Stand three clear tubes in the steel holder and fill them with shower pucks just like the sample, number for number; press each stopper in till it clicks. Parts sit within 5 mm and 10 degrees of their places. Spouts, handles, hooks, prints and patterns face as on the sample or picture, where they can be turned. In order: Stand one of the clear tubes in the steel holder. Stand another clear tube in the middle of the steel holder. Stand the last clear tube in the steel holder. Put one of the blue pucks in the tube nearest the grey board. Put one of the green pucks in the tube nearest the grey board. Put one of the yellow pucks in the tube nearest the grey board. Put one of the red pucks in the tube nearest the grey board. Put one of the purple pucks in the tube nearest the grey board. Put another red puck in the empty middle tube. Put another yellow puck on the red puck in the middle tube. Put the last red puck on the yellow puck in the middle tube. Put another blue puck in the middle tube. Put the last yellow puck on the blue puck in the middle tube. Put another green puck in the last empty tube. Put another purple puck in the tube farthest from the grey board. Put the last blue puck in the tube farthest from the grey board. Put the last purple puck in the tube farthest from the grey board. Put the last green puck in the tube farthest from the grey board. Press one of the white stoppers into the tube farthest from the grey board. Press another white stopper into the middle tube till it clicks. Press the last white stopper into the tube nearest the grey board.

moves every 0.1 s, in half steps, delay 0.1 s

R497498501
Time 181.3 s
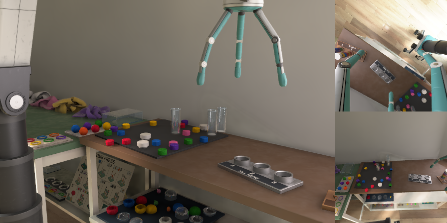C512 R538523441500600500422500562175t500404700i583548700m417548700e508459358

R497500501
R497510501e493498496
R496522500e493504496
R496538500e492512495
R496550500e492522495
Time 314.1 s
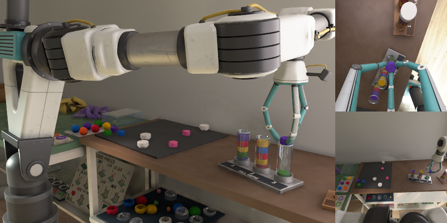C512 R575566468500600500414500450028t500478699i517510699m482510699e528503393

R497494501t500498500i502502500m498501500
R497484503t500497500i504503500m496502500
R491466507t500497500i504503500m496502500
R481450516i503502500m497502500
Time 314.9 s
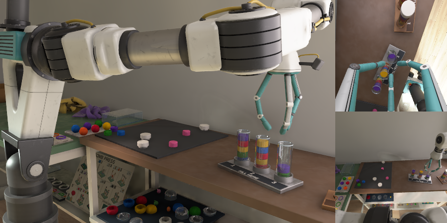C512 R568558475500600500414500450040t500474699i523514699m477513699e530500397

R372514615500504500500t500499500e526488558
R369520618e529488572
R366522619499504502500e531488584
R364524618501504503500
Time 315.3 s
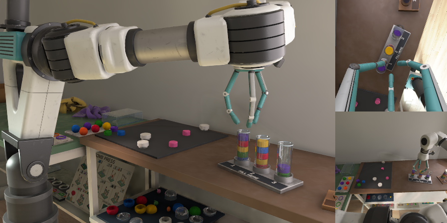C512 R551560491501600500413501451041t500473699i523513699m477513699e534499405

R364524618501504503500
R367524617502504501500
R367524617502504501500e521494627
R367522617502504501500
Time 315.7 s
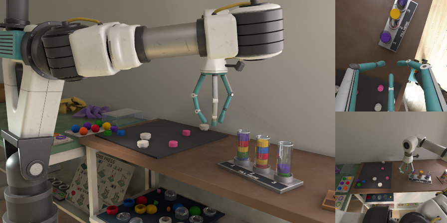C512 R527565513500600500412500453041t500473699i523513699m477513699e540497428

R367522617500504500500
R365522616500504500500
R366524619502504501500
R366524619502504501500e471500659
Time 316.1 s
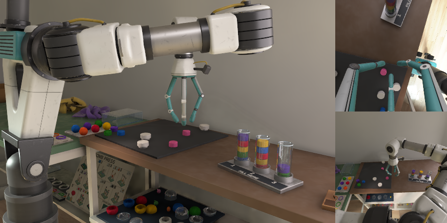C512 R506569532501600499411500455041t500473699i523513699m477513699e540496455

R367524617502504501500
R367524617502504501500
R365524616502504501500
R367524617502504501500
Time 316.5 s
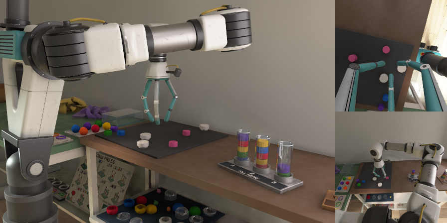C512 R487572549501600499410500457041t500473699i523513699m477513699e534496475

R367522617502504501500
R370524616502504501500
R379532604
R395538590
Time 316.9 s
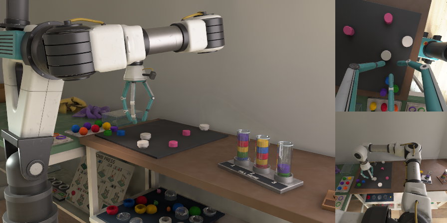C512 R466576568500600499409500459041t500473699i523513699m477513699e521498499

R425544563
R455542538
R481532516
hold
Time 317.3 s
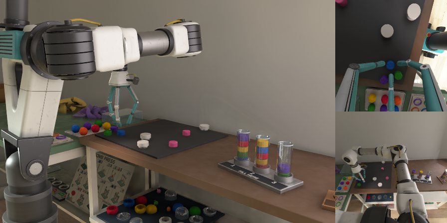C512 R451584581500600500409500460041t500473699i523513699m477513699e509503513

hold
hold
hold
hold
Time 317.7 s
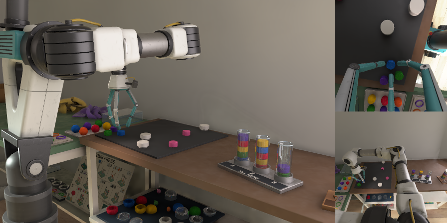C512 R451586581500600500409500460041t500473699i523513699m477513699e509504513

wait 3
R498510499500502500500
R500520500
R500530500498502499500
R499528502t500502500i499499500m502499500
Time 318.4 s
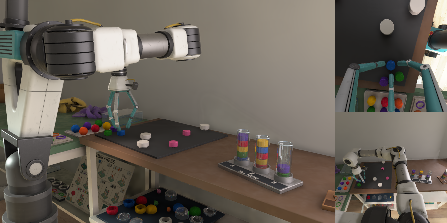C512 R451588581500600500408500460041t500473699i523513699m477513699e509504513

R497522501t500507500i494496500m507496500
R496514500t500500501i499500500m501500500
Rt500504499i494496498m506497498
Rt500502500i499500500m501499500
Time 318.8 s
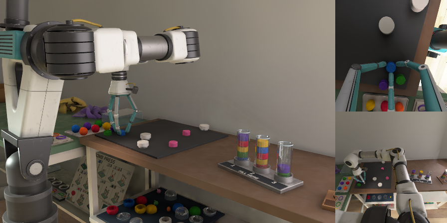C512 R451591581500600499408500461033t500476699i520511699m481511699e508507514

Rt500504500i498499501m503498501
R498498499t500498501i498499502
R498492499m503498500
R501480498t500502499i498499499
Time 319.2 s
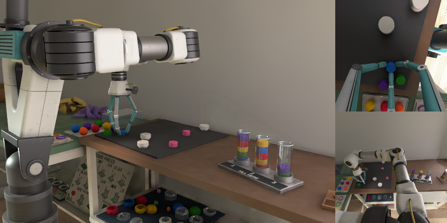C512 R451591581500600499408500460029t500477700i518510700m483510700e508507514

R507458492t500508498i494497497m507496497
R521438480
R549430453i494496498
R577432425t500505499
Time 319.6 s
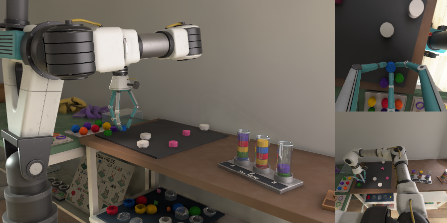C512 R455583578500600500408500460026t500479699i517510699m484509699e512502510

R604448402e591462392
R617460390e594470374
R623468386e591480360
R624472384
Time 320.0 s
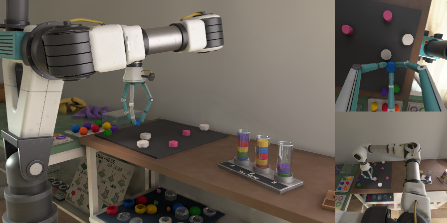C512 R473576562500600500408500461026t500479699i517510699m484509699e527497491

R624472384
R622472383
R622472383
R622472383
